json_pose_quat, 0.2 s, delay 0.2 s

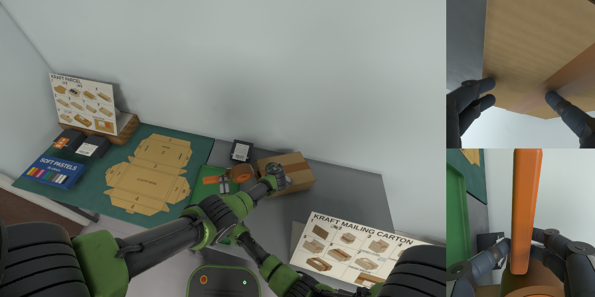R 537 30 148, 99 17 3, -3 0 100, 16, tips 0 -17 145, 12 17 146, -12 14 145. L 586 -275 124, 26 -57 -78, 84 53 -10, 61, tips 0 39 145, 12 -39 147, -12 -39 146. Base. Camera 104 5 993, 59 3 -81, 6 -100 0
{"right": {"position": [0.537, 0.030, 0.148], "rotation": [0.464, 0.448, 0.534, 0.547], "gripper": 0.016, "thumb": [0.000, -0.017, 0.145], "index": [0.012, 0.017, 0.146], "middle": [-0.012, 0.014, 0.145]}, "left": {"position": [0.586, -0.275, 0.124], "rotation": [0.263, 0.442, 0.834, -0.202], "gripper": 0.061, "thumb": [0.000, 0.039, 0.145], "index": [0.012, -0.039, 0.147], "middle": [-0.012, -0.039, 0.146]}, "base": [0.000, 0.000, 0.000]}

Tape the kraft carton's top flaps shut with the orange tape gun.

{"right": {"position": [0.537, 0.027, 0.132], "rotation": [0.473, 0.439, 0.542, 0.539], "gripper": 0.001, "thumb": [0.000, 0.008, 0.132], "index": [0.012, -0.007, 0.135], "middle": [-0.012, -0.006, 0.136]}, "left": {"position": [0.585, -0.273, 0.118], "rotation": [0.264, 0.443, 0.835, -0.193], "gripper": 0.065, "thumb": [0.000, 0.043, 0.146], "index": [0.012, -0.038, 0.148]}}
